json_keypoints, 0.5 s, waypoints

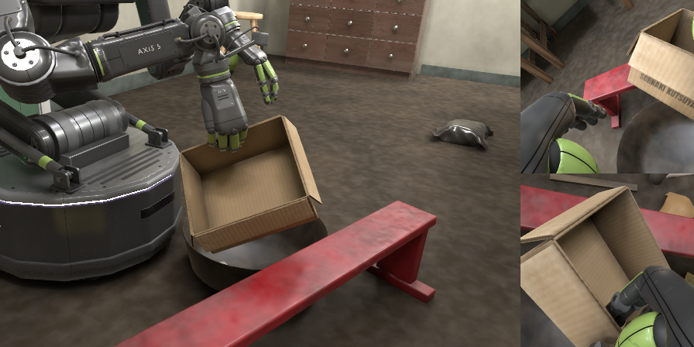R 461 -36 383, -20 52 -83, 67 -55 -50, 12, tips 15 25 124, 21 52 126, 5 51 126, -13 49 123, -27 48 108. L 411 108 443, 0 0 -100, -100 0 0, 96, tips 15 12 123, 21 -106 124, 4 -106 125, -13 -107 122, -28 -104 102. Camera 849 -820 690, -35 85 -39, 91 41 6
{"right": {"points": [484.3, -98.6, 482.5, 450.3, -27.6, 390.5, 471.4, -45.0, 374.7], "thumb": [14.8, 25.3, 124.4], "index": [21.1, 52.5, 126.2], "middle": [5.1, 51.3, 125.9], "ring": [-12.6, 48.8, 122.6], "little": [-27.2, 48.4, 108.4]}, "left": {"points": [411.4, 107.6, 563.0, 353.4, 107.8, 443.0, 469.4, 107.8, 443.0], "thumb": [15.0, 12.0, 123.1], "index": [21.1, -105.7, 124.2], "middle": [4.0, -106.2, 125.3], "ring": [-12.6, -106.9, 121.5], "little": [-28.2, -104.4, 102.2]}}

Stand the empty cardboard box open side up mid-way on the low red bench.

{"right": {"points": [510.7, -115.0, 503.8, 474.2, -87.5, 392.4, 489.7, -98.6, 386.4], "thumb": [19.8, 63.2, 108.4], "index": [18.2, 26.7, 113.2], "middle": [5.1, 44.6, 122.7], "ring": [-11.6, 43.8, 120.5], "little": [-27.1, 48.3, 108.4]}}
